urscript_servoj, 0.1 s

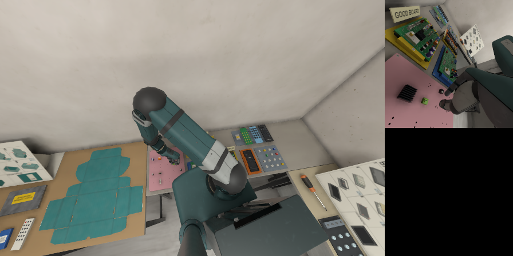R joints -38 52 114 56 152, 284 178 875, -27 14 -95, -50 -86 2, 4, tips 15 33 124, 15 61 126, 6 44 74. Torso joints 745. Base. Camera 6 151 1684, 51 -18 -84, -32 -95 0
servoj([-0.6641, 0.9002, 1.9911, 0.9743, 2.6591])
rq_move(243)
set_thumb([0.015, 0.033, 0.124])
set_index([0.015, 0.061, 0.126])
set_middle([0.006, 0.044, 0.074])
set_torso([0.745])
set_base([0.000, 0.000, 0.0000])

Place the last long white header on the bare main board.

servoj([-0.8867, 0.9202, 1.9178, 1.0080, 2.6893])
rq_move(244)
set_index([0.015, 0.061, 0.125])
set_middle([0.006, 0.044, 0.075])
set_base([0.000, 0.000, 0.0003])
